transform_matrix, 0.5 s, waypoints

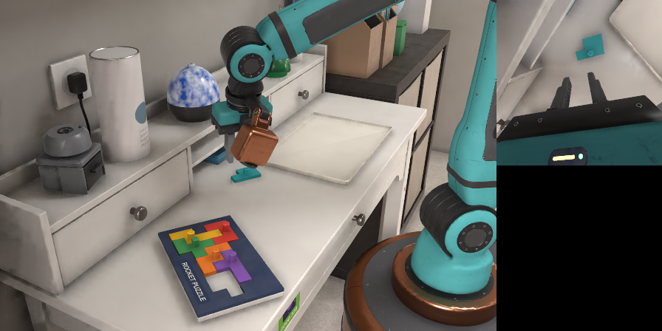R 488 251 84, 15 -12 -98, -63 -78 0, 32. Camera 18 1093 558, 42 -78 -46, -89 -46 -1
matrix: 0.765 -0.626 0.151 0.488 -0.615 -0.780 -0.116 0.251 0.191 -0.004 -0.982 0.084; gripper: 0.032

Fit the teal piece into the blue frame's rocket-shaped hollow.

matrix: 0.764 -0.625 0.160 0.496 -0.611 -0.780 -0.132 0.203 0.207 0.003 -0.978 0.061
